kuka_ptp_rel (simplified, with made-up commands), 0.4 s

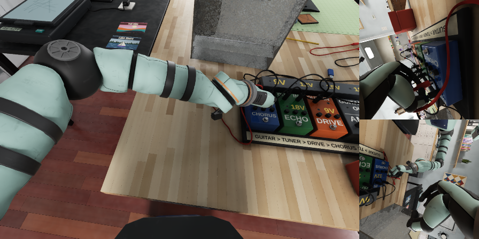R joints 91 113 -73 90 -41 82 23, 499 -422 300, 73 23 -64, -30 96 0, 14, tips 14 21 91, 14 58 92, 5 37 62. L joints 106 14 -92 83 31 -24 16, 515 -257 99, 74 -37 -55, 43 90 -3, 2, tips 14 -28 90, 15 -48 92, 5 -38 53. Torso joints 164. Base. Head -1 44. Camera 192 -5 473, 54 -2 -84, -2 -100 0

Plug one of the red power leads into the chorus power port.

R: GRIP(14.2)
L: PTP_REL {A1 0.23, A2 -1.72, A3 -1.23, A4 -2.51, A5 0.28, A6 0.84, A7 -0.72}
L: GRIP(0.2)
